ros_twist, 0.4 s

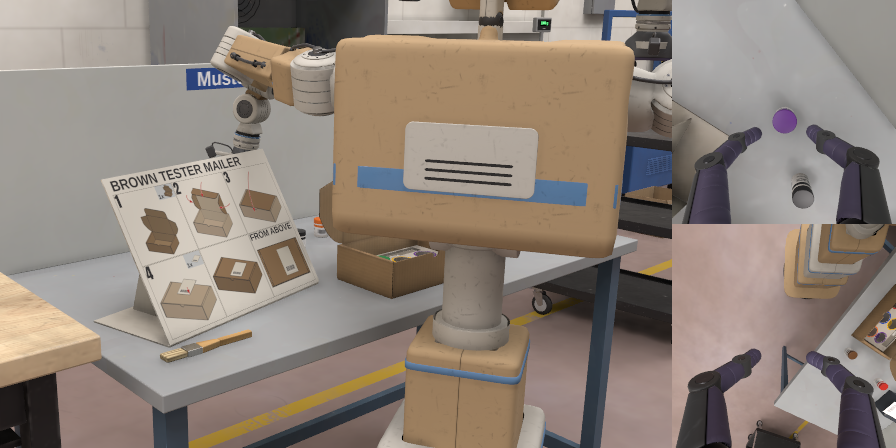R 328 -243 373, 0 0 -100, 0 100 0, 52, tips 0 -35 146, 0 34 146. L 378 608 100, -6 16 -99, 94 35 0, 52, tips 0 34 146, 0 -34 146. Base. Camera -1296 -187 548, 92 30 -25, 32 -95 2

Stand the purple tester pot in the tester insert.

right_twist: {linear: {x: 0.000, y: 0.000, z: 0.000}, angular: {x: 0.00, y: 0.00, z: 0.00}}
right_gripper: {position: 0.052}
right_thumb: {thumb_x: 0.000, thumb_y: 0.000, thumb_z: 0.000}
right_index: {index_x: 0.000, index_y: 0.000, index_z: 0.000}
left_twist: {linear: {x: 0.002, y: -0.001, z: -0.061}, angular: {x: 0.00, y: 0.00, z: 0.00}}
left_gripper: {position: 0.052}
left_thumb: {thumb_x: 0.000, thumb_y: 0.000, thumb_z: 0.000}
left_index: {index_x: 0.000, index_y: 0.000, index_z: 0.000}
cmd_vel: {linear: {x: 0.000, y: 0.000}, angular: {z: 0.000}}
